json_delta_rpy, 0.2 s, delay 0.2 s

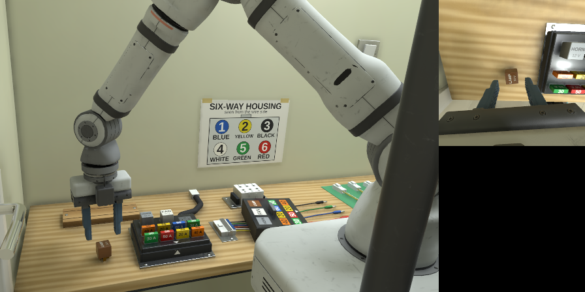R 375 442 70, 0 -2 -100, 13 -99 2, 48. Base. Camera -356 488 488, 89 -36 -30, -35 -93 7

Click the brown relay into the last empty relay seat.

{"arm": {"position": {"x": -0.2, "y": 0.4, "z": -0.8}}}
